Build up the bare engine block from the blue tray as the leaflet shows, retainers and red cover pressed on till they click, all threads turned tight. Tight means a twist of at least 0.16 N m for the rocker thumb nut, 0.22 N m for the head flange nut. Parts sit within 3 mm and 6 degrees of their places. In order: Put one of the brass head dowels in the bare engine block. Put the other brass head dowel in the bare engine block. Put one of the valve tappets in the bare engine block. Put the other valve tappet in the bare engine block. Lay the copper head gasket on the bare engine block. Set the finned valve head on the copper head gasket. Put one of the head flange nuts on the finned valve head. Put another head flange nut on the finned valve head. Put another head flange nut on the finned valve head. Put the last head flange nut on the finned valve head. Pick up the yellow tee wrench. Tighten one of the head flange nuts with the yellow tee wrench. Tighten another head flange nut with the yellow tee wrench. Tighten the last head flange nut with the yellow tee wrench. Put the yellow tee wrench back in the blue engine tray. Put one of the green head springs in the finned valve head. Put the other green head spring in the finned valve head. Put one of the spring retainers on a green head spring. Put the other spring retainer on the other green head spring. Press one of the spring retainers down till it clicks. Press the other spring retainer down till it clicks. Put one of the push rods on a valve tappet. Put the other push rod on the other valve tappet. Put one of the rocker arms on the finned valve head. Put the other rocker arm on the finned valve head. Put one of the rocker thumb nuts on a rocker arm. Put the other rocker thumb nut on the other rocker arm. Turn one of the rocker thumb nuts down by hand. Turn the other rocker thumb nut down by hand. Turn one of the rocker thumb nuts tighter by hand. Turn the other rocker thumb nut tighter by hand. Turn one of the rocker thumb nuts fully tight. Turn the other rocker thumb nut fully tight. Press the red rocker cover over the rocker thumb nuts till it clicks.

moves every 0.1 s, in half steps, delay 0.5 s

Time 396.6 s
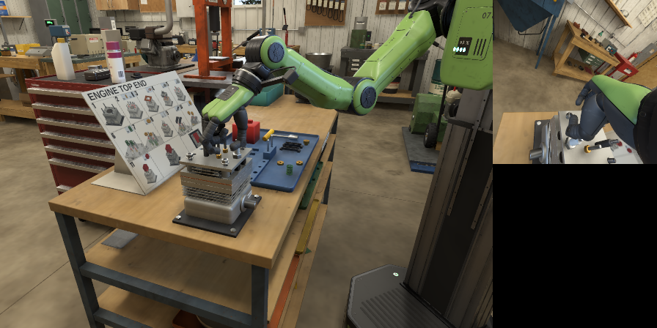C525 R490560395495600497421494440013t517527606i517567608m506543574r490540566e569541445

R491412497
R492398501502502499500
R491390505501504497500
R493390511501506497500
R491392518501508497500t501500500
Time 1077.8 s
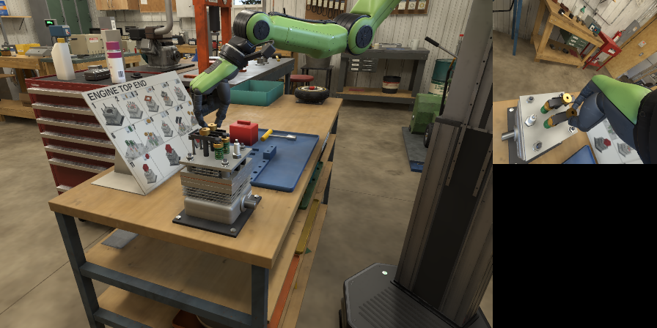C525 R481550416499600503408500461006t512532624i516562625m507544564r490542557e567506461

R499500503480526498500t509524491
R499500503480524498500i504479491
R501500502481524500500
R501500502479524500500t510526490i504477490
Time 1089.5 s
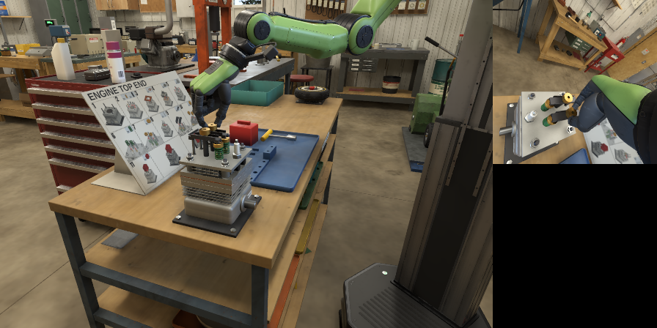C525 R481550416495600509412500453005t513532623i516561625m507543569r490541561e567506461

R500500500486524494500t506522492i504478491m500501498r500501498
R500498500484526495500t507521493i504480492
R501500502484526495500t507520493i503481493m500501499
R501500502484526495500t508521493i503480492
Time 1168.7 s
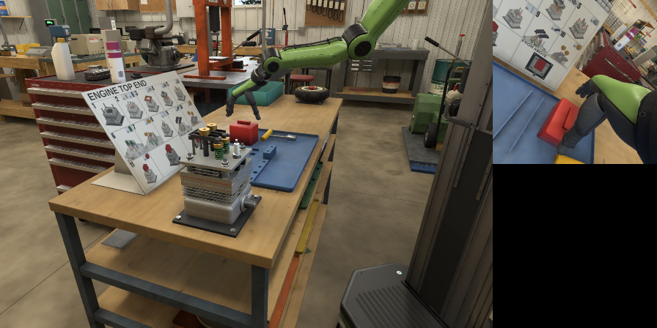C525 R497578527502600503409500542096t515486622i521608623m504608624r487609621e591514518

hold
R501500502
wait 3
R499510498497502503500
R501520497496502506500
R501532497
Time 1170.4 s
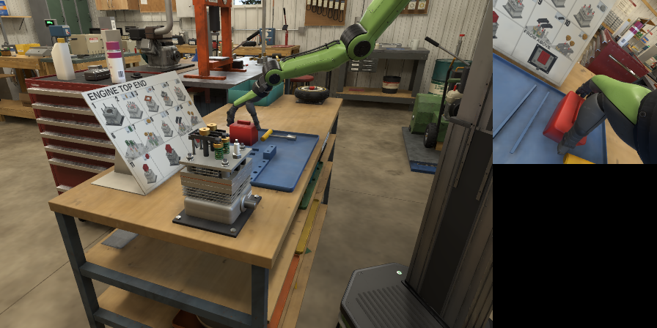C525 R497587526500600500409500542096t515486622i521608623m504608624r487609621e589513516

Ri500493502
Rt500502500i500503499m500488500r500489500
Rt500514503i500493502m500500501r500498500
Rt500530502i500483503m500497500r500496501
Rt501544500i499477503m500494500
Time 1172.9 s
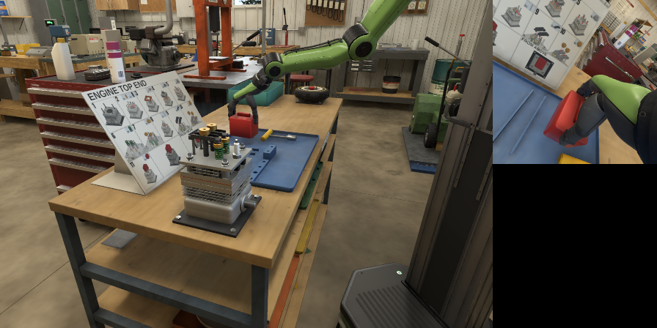C525 R497579526500600501410499543086t516497625i521599625m504599626r488599622e592514518

R499456498504500499500
R500436500506500498500
R502426499507500496500
R499418498507500496500
R499418496507500496500
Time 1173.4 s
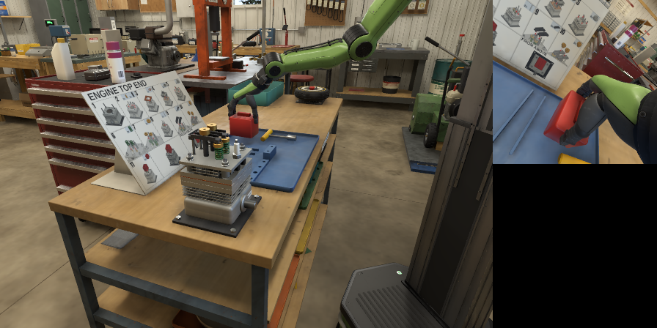C525 R497579527500600501410499544087t515497625i521599626m504599626r487599622e592514518

R499416496507500496500
R499416498507500496500
R499416498507500496500
R499418498507500496500
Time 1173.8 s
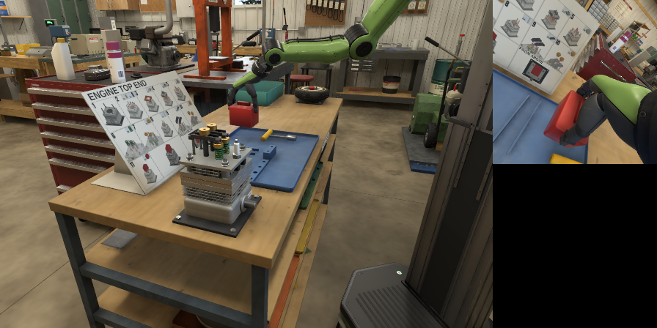C525 R497567527501600505410499544087t515497625i521599626m504599626r487599622e593513521

R499420498505500496500
R499424498505500496500
R499438498
R500454500504500499500
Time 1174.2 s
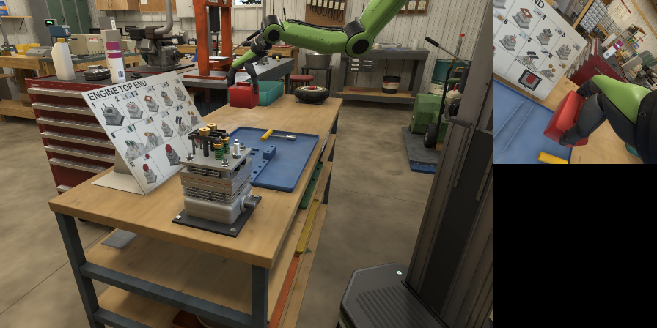C525 R497550526504599511410499544087t515497625i521599626m504599626r487599622e590511523

R500476500
R500490500
hold
hold
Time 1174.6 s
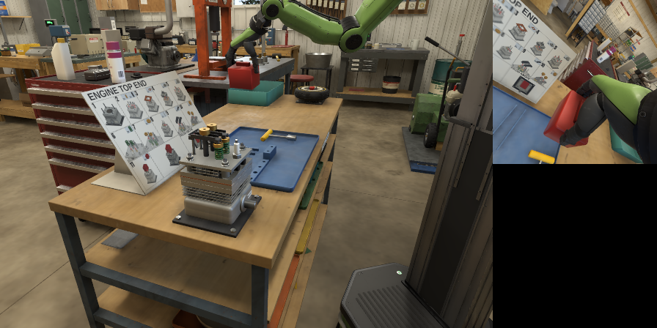C525 R497531526506599515410499544087t515497625i521599625m504599626r487599622e584507524

B500500502
B500500510
B500500522
R499500498500500500500 B500500535
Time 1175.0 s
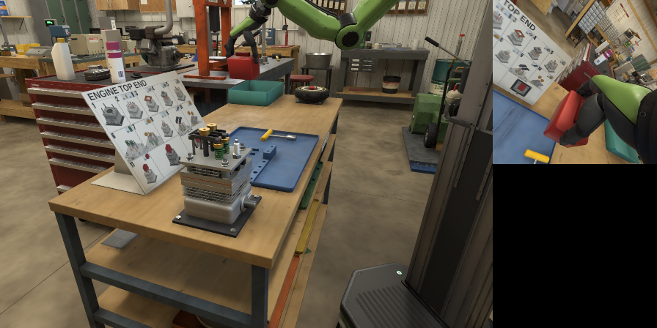C525 R497527526507598516410499544086t515497625i521599626m504599626r487599622e583506525

R499500496 B500500545
R499498496 B500500555
R501496496 B500500563
B500500569
B500500574
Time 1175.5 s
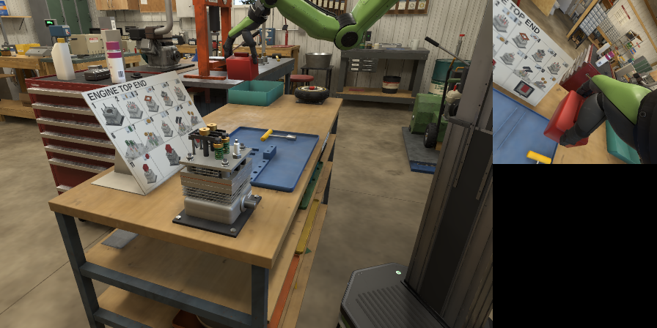C525 R494527520506598517408499540086t515497625i521599626m504599626r487599622e579506520

B500500578
B500500580
B500500579
B500500578
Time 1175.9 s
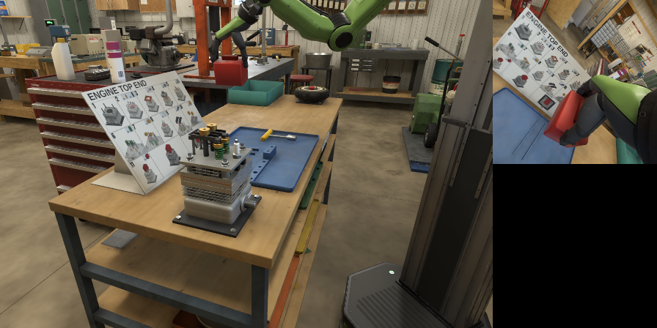C525 R486527495504598517403499526087t515497625i521599625m504599626r487599622e572506509

B500500574
B500500569
B500500561
B500500553
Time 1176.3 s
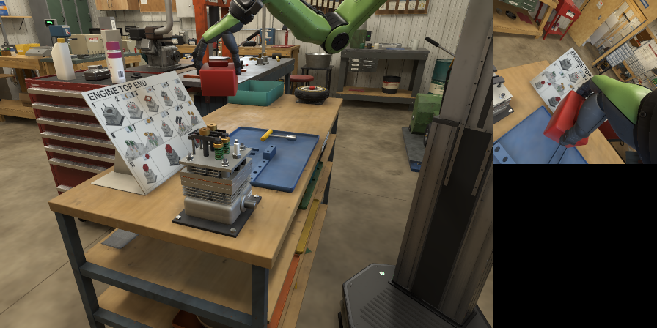C525 R482527455500598518400499504087t515497625i521599625m504599626r487599622e562506489

B500500543
B500500532
R501500502 B500500520
B500500509
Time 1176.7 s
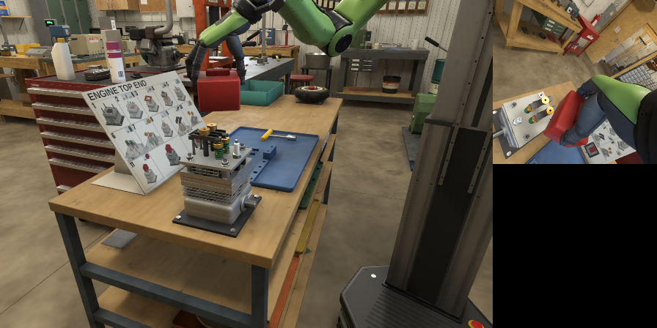C525 R487527417496598517402499481087t515497625i521599625m504599626r487599622e557506467

R499498503
hold
hold
hold
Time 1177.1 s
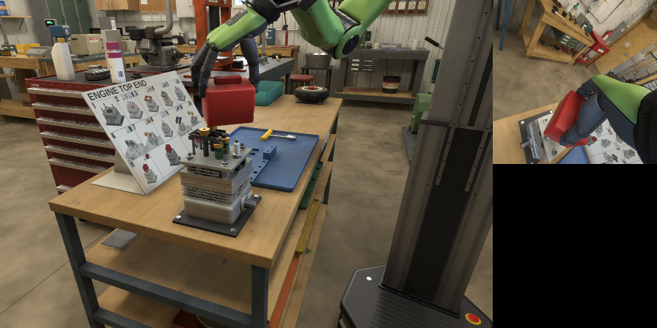C525 R494527393493598516405499468087t515497625i521599626m504599626r487599622e556506452

hold
R496500506497506499500
R491502511497514499500
R485504518495520497500
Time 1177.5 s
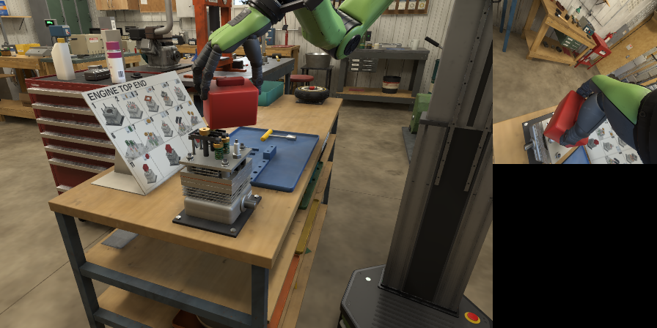C525 R494527392493598516406499467087t515497625i521599626m504599626r487599622e556506452

R483506520493524498500
R482506523493526498500
R481506525493526498500
R481504525493526498500
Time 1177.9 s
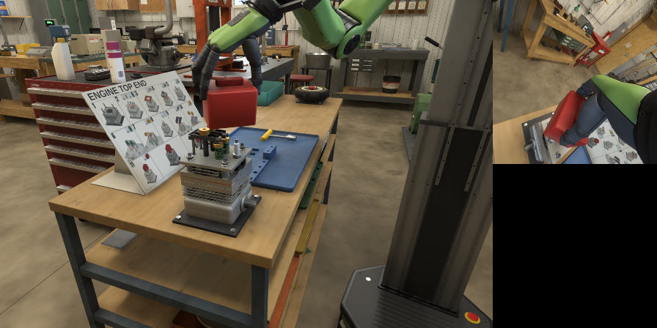C525 R493527393494599516405499470087t515497625i521599626m504599626r487599622e556506452

R481504525493528498500
R481504525494528500500
R481504527494526500500
R481502527494526500500
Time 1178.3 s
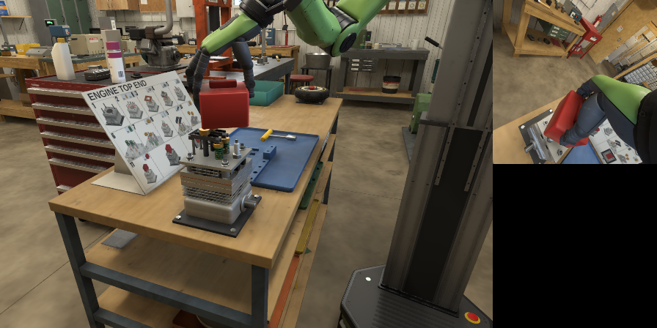C525 R489529398499599511400500490087t515497625i521599625m504599626r487599622e554504454

R481502527494528502500
R481500527494526502500
R483502526496524501500
R488500521496520501500
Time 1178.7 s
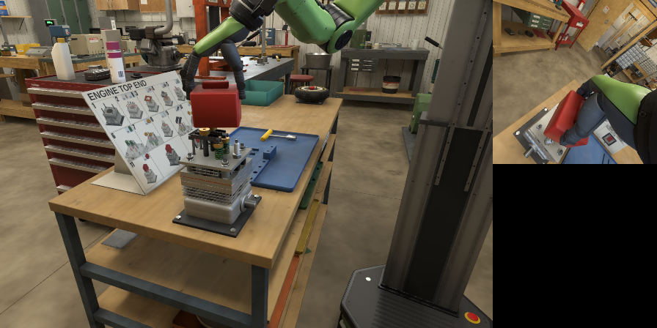C525 R485530403501600506401501510087t515497625i521599625m504599626r487599622e552502455

R492500515496514501500
R496498508499508503500
hold
hold
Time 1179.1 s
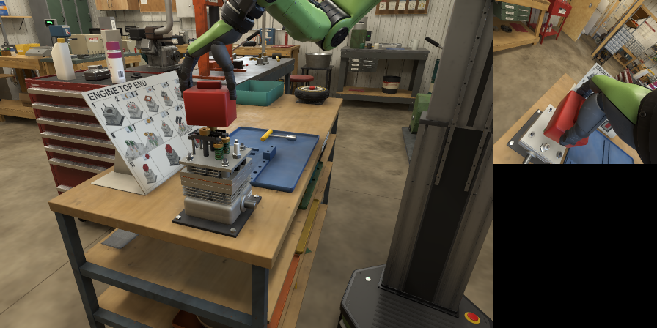C525 R481531408502600501404501529087t515497625i521599626m504599626r487599622e550500457

hold
hold
hold
R502498499500500500500
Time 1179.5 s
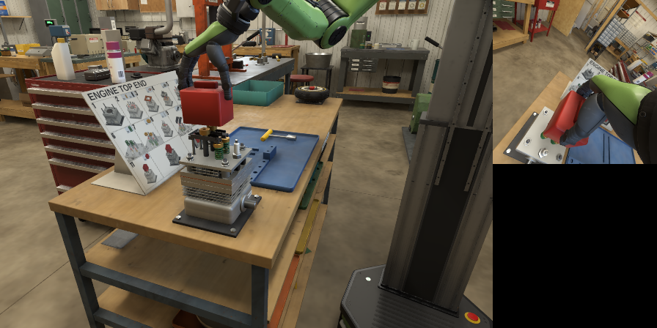C525 R480531410501600499407501536087t515497625i521599626m504599626r487599622e549500457

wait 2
R501504497
R499512498499500498500
R499514498
R499512498
R500512500
R501510502
hold
R502500499
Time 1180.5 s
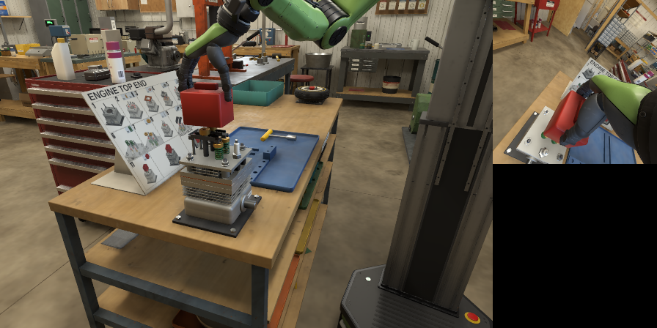C525 R480533410502600499407502536087t515497625i521599626m504599626r487599622e550500457

hold
hold
Rt499538498i499479502m501488500r501492501
hold
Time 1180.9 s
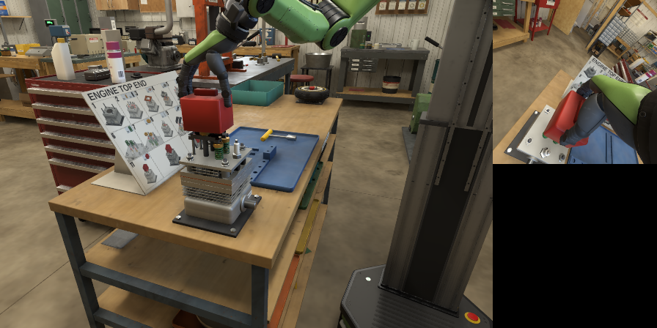C525 R479536410502600499407502536087t515497625i521599626m504599626r487599622e550501457

hold
R500510500500500500500
R500522500
R500528500499500498500
R500524500
R500514500
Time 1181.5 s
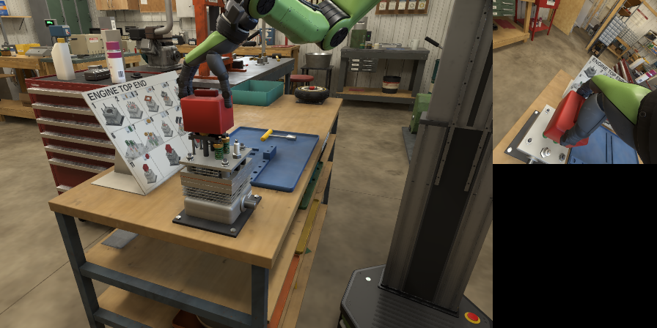C525 R479536410502600499407502535087t514497624i521599626m504599626r487599622e550501457

hold
Rt501538499
hold
hold
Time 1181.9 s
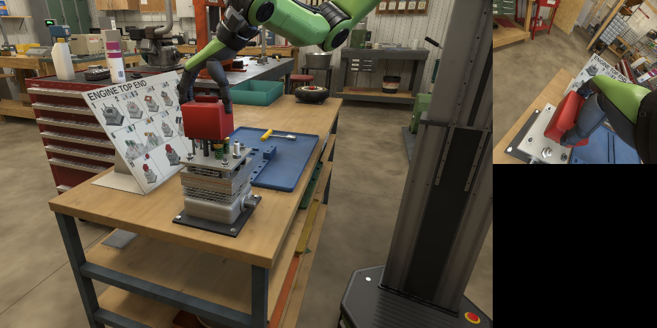C525 R479540410503600498406503535087t514497624i521599626m504599626r487599622e551502457

R502502499
R502514499e501516502
R502528499e500530500
R500530500e500534500
R497516499e500520500
R500504500e500506500
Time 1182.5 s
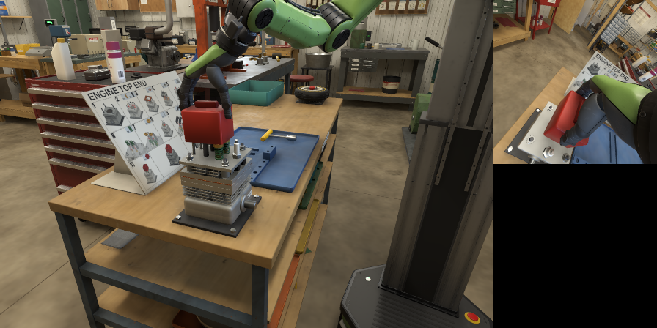C525 R479542410503600498406504535087t514497624i521599626m504599626r487599622e551502457

hold
hold
Rt502538499
hold
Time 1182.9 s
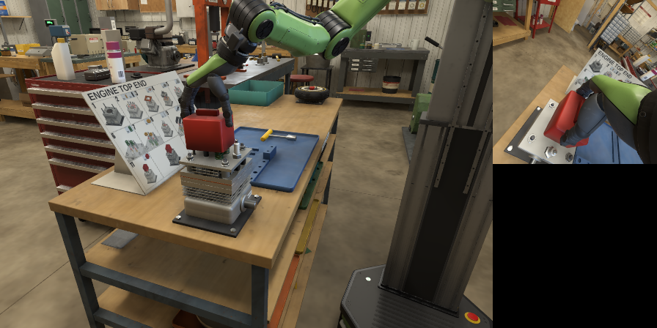C525 R479547410503600498407504535087t514497624i521599626m504599626r487599622e551507457

hold
hold
hold
hold
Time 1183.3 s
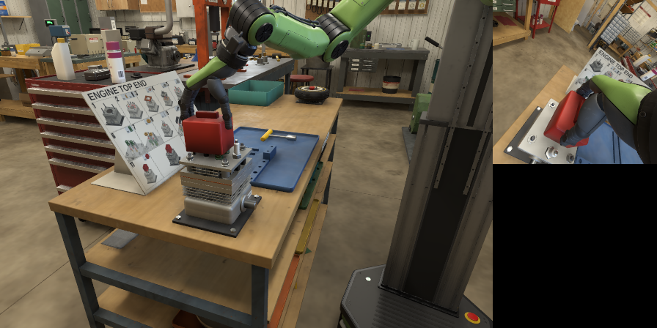C525 R479547410503600498407503535087t514497624i521599626m504599626r487599622e551508457

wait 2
R502504499500498500500t502551494i499472501m500485499r500491501
R502508499t502554493i499470501m500484500
R502510499t502555493
R500510500i500470501r501491501
R500510500
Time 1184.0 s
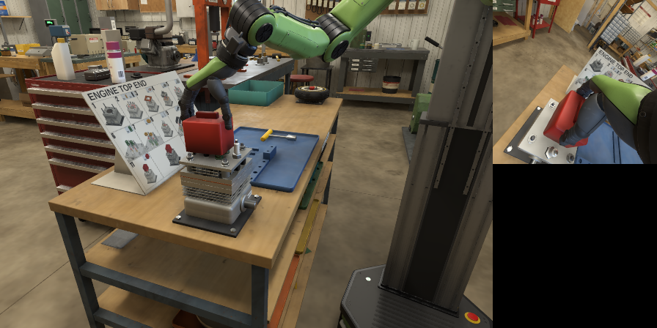C525 R479548410503600498407503535087t515497625i521599626m504598626r488598622e551508457

R500508500500500500500
R502506499
hold
hold
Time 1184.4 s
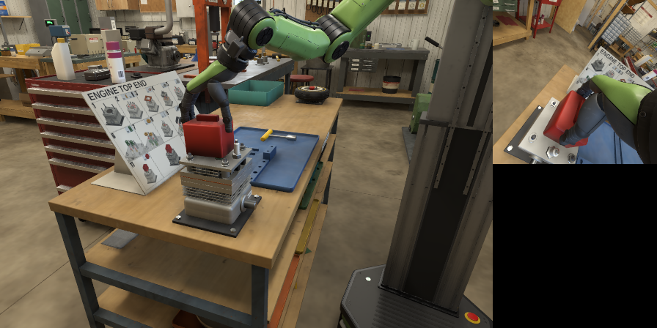C525 R479550410503600498406504534086t515497625i520598625m504598626r487598622e552509457

hold
hold
R500512500
R500520500499500498500
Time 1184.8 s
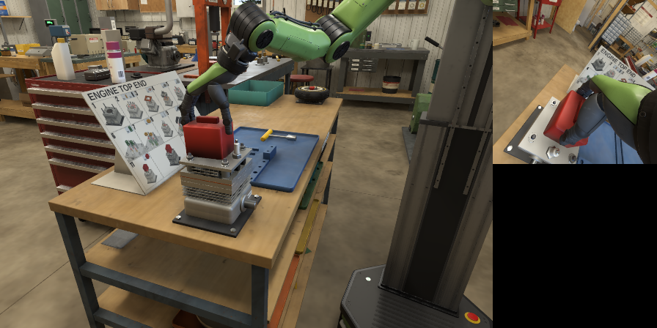C525 R479550410503600498406503534086t515497625i521598625m504598626r487598622e552509457

R502526499
R500534500499500496500t501555492
R497540499
R497544499t503556492i500468501m500485500r500493501
R497544499
hold
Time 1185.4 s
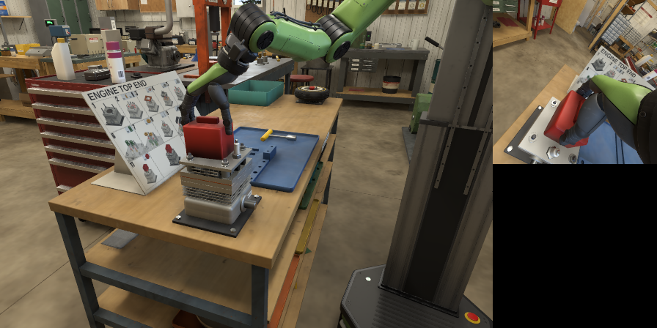C525 R480551410502600497406503534086t516497625i521598625m504598626r487598622e552509458

hold
hold
hold
R497528499
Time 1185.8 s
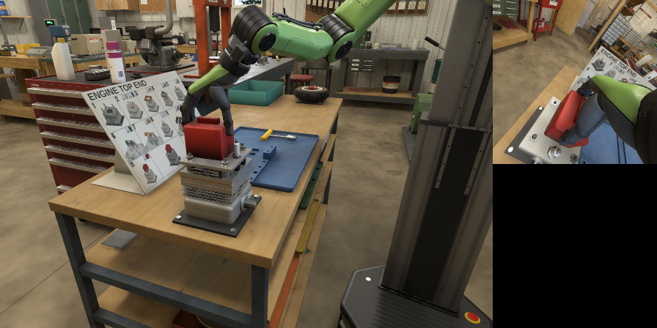C525 R480551410501600496406502534086t516497625i521598625m504598626r487598622e552509458

R497516497
R497504497503502495500
R499494496
R501492496
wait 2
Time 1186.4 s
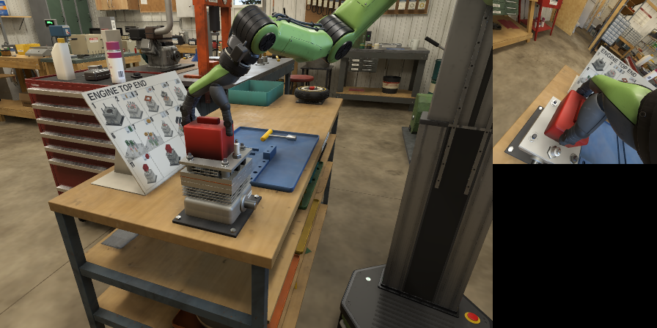C525 R480551410501600496406503534086t516497625i521598625m504598626r487598622e552509458

hold
hold
hold
hold
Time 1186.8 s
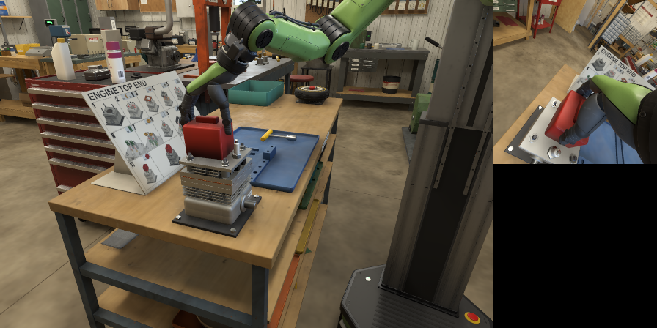C525 R479550409503600497406504535086t516498625i521599625m504599626r487598622e552509457

R502496499499500503500
R503492501
R503488503499500504500
R503488503
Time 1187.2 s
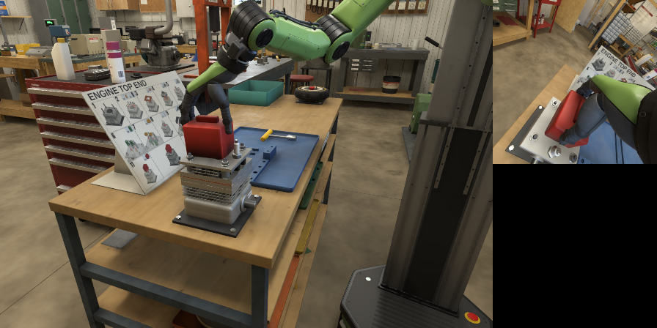C525 R479550409503600497406504535086t516498625i521599625m504599626r487599622e552509457

R503492501
hold
hold
hold
